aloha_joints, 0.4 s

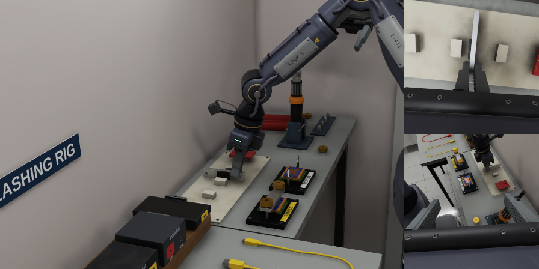R joints 37 -11 31 115 42 68 83, 360 -115 289, 23 78 -59, 96 -27 1, 110. L joints -41 50 -54 98 31 36 159, 537 188 29, 24 0 -97, 3 -100 0, 7. Torso joints 424. Camera 69 1428 619, 38 -86 -35, -92 -39 -5
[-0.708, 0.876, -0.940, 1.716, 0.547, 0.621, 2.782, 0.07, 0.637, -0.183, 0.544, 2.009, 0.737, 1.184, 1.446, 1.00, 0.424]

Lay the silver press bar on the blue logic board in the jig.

[-0.495, 0.747, -0.787, 1.724, 0.723, 0.715, 2.545, 0.00, 0.637, -0.184, 0.544, 2.008, 0.737, 1.185, 1.447, 1.00, 0.424]
